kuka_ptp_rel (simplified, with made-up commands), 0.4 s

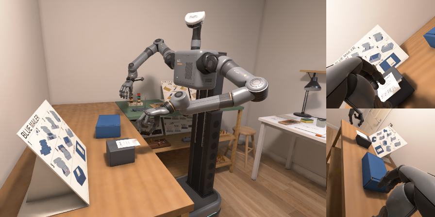R joints 36 123 -65 129 165 -21 -82, 398 -352 174, 13 12 -98, 70 70 18, 64, tips 17 7 124, 27 87 125, 6 87 125, -16 87 121. L joints -4 72 -36 126 -10 -36 75, 512 240 132, 36 -5 -93, -91 18 -37, 36, tips 17 -20 124, 26 -73 125, 6 -73 125, -13 -40 67. Torso joints 751. Base. Camera 864 990 452, -49 -83 -25, -87 50 4

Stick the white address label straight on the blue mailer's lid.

R: PTP_REL {A1 -0.12, A2 0.06, A3 0.11, A4 0.10, A5 0.11, A6 0.09, A7 -0.09}
R: GRIP(63.7)
L: PTP_REL {A1 -0.11, A2 -0.67, A3 0.67, A4 -0.34, A5 0.09, A6 -1.63, A7 0.92}
L: GRIP(36.0)
